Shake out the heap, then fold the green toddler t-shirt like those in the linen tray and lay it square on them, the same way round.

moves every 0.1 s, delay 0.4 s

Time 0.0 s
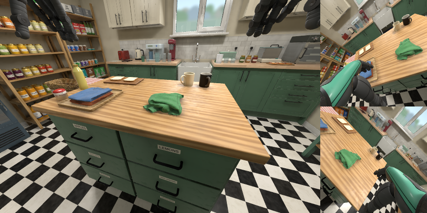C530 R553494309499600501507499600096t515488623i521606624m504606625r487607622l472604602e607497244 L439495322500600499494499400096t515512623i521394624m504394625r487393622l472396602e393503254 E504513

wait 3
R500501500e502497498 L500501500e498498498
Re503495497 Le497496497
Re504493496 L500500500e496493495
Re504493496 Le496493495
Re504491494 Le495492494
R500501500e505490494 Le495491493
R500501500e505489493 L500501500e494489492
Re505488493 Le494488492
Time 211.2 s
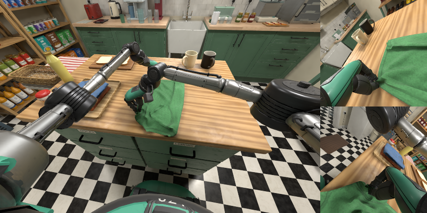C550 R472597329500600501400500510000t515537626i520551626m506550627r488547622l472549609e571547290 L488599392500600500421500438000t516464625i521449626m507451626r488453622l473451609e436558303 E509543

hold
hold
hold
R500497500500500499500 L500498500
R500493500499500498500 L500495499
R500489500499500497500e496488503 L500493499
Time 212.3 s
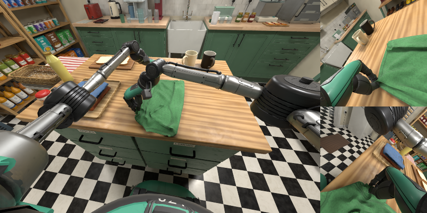C550 R472594329503600500401503510000t516540625i523553626m502549626r488547622l472549609e570543291 L488597392500600500421500438000t516464625i521449626m508451626r488453622l473451609e435557303 E509543

R510486498500501502500 L506490498498501502500
R515486497500502503500 L507490498498501503500
R518487496500502503500 L509492498498502503500
R519490496501502503500 L510494498498502503500
R519495496501502505500 L510497498498502503500
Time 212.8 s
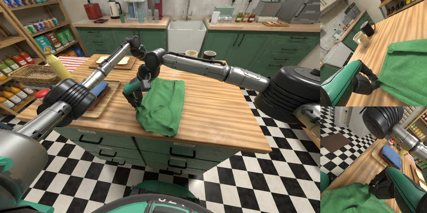C550 R475587329505600499401505511000t516540625i523553626m502549626r488547622l472549609e572540291 L489592391498600499421498438000t516464625i521449626m508451626r488453622l473451609e437555304 E509543

R519499495501502507500 L510499498498502503500
R520503495500502508500e528508487 L510500498498502503500
R520505495500502508500 L510502498498502504500
R519507495501502507500 L510502498498502504500
R516507495501502507500 L508503498498502503500
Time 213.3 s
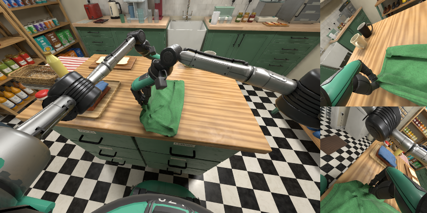C550 R484583327497600501401497514000t516540625i523553626m502549626r488547622l472549609e584542287 L494590390493600495420491441000t516464625i521450626m508451626r488453622l473451609e443551306 E509543

R514508495501502506500 L508502499498502503500
R512508496501501505500 L507503499498502503500
R510509497501501504500 L506504499498502503500
R508509497500501504500 L504504499499501503500
R507508498500501504500 L504503499499501502500
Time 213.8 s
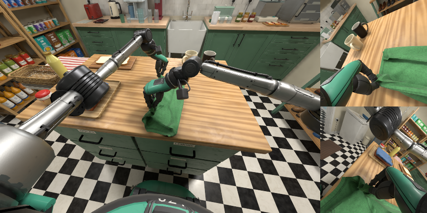C550 R493587325483599503403483518000t516540625i523553626m502549626r488547622l472549609e597547279 L499591390486599491418483445000t516464625i521450626m508451626r488453622l473451609e450547307 E509543

R505506498500501503500 L503502499499501502500
R503504499501501502500
L500501500
hold
L500500500
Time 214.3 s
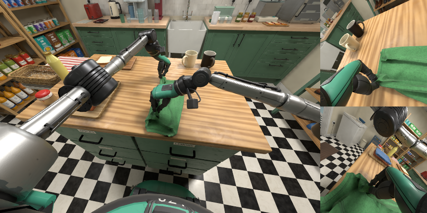C550 R497590324477597504405477519000t516540625i523553626m502549626r488547622l472549609e602551274 L500593389482598489418479447000t516464625i521450626m508451626r488453622l473451609e457543307 E509543

hold
R500499500
R497498501500500499500 L496500501501499498500
R494497502 L491500501502498496500
R491498502499499498500 L486501502503496494500
R490499502499499498500 L484501502504496493500
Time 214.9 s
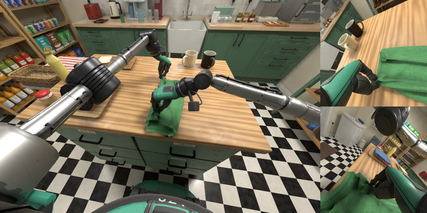C550 R497591324477597505405476519000t516540625i523553626m502549626r488547622l472549609e602551274 L501593389482598489418479447000t516464625i521450626m508451626r488453622l473451609e458543307 E509543

R492500501500499498500 L483502502505496493500
R495501501500499498500 L483504502505496493500
R497504500500500498500 L484506502504496494500
R498508500500500498500 L486508502503497495500
R499509499500500498500 L489508501502498496500
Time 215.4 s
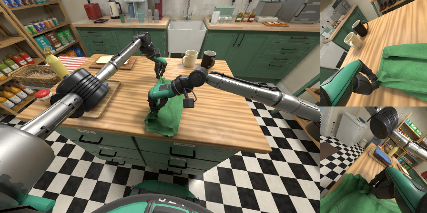C550 R493590325479598504404479518000t516540625i523553626m502549626r488547622l472549609e599550277 L495594390491599494419490442000t516464625i521450626m508451626r488453622l473451609e444552305 E509543

R500509499 L491506501502499497500
R500505500500500499500 L495504500
hold
R500500500
hold
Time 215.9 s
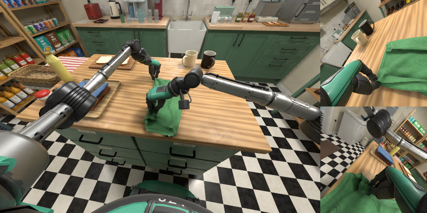C550 R492594325483598503403482518000t515540625i523553626m502549626r488547622l472549609e597551278 L488597391500600500422500438000t516464625i521450626m508451626r488453622l473451609e435559302 E509543

Rt504536481m503489494 Li498520491
Rt502525488i497489494m502496496r500504500l499505501 Lt502474488i499511495m496505496r499494501l498495501
Rt500501497i498505499m501509499r499514501l498515501 Lt500496497i500494500m496492499r499486501l498484501
Rt498484499i499516499m498522501r499523500l500521500 Lt499511499i500482500m497482499r499479500l499476501
Rt499480500i500517499m501517499r500519500 Lt499514500i500480499m499478501r500485500l501482500
Rt500481501m501514499r501510499l501508499 Lt499516501i500483499m500486500r501492499l502492499
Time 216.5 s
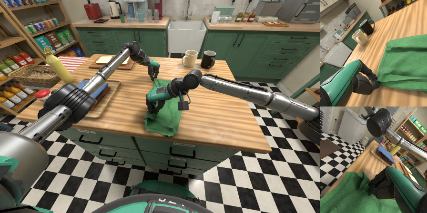C550 R492594325483599503403483518000t517540625i522554626m505550627r488548622l472550610e596551278 L488598391500600500422500438000t516464625i521450626m507451626r487452622l472450609e435559302 E509543

Rt500492500i500505500m500505499r501504500l501505499 Lt500507500i500493499r501495499l501498499
Rt500498500m500502500r500502500 Lt500501500i500499500m500500499
hold
Rt500501500i500499500
hold
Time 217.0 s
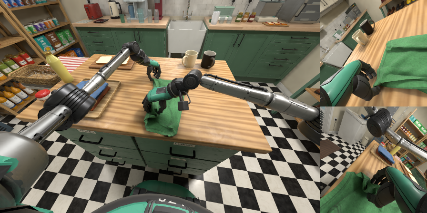C550 R492594325483599503403483518035t515522624i521572625m504572625r488570622l472571609e596551278 L488598391500600500422500438034t515478624i521428625m504429625r487432622l472428610e435559302 E509543

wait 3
R501500499
R504500498499500498500
R507501497499500496500 L500499500
R511501497499500495500e505491499 L499496500
R514500496499500495500 L499492500
R516498495499500495500 L499486499500502500500e496492502
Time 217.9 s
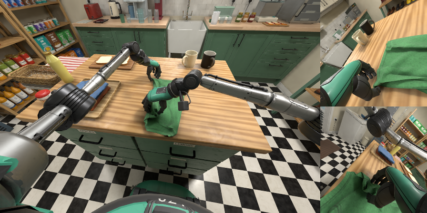C550 R493595325484599503403484518034t515522624i521571625m504572625r487572622l472573609e597551278 L488598391500600500422500438033t515477624i521429625m504430625r488429621l472427610e435559302 E509543

R515496494499500496500 L499482498500504500500
R514492496499500495500 L498478496500506500500
R511487497499500495500 L499478493500509500500
R507481498499500495500 L498479490500511500500
R504477499499500495500 L498482488500512500500
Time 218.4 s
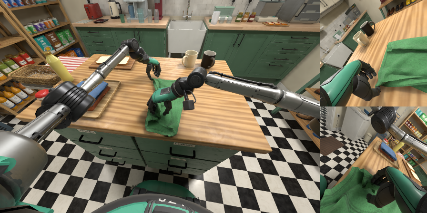C550 R501594322493600501402493518034t515522624i521571625m504572625r487572622l472573609e600547277 L487592391500600500420500441033t515477624i521429625m504430625r488429621l472427610e434557303 E509543

R502474500 L498486488500512500500
R501476500 L498489489500511500500
R500485500 L499493493500507500500
hold
L500500499499501500500
